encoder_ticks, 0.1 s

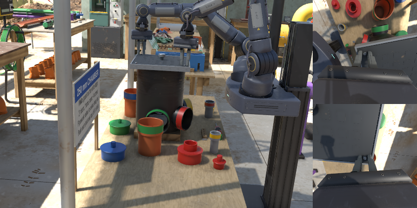R joints -15 58 -5 38 -16 88 -87, 644 -121 1072, 0 0 -100, 98 19 0, 17. L joints -66 32 -59 103 8 63 79, 410 116 1074, -1 0 -100, 96 -29 -1, 17. Torso joints 563. Base. Camera 467 1897 1420, 4 -95 -30, -100 -5 4
1879,2712,1996,2479,1869,3053,1053,17,1296,2411,1373,3224,2142,2768,2948,17,563,0,0,2048

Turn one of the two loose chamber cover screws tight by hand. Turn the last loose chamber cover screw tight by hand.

1896,2713,2047,2476,1826,3059,745,17,1248,2461,1289,3225,2208,2776,3206,17,563,0,0,2048
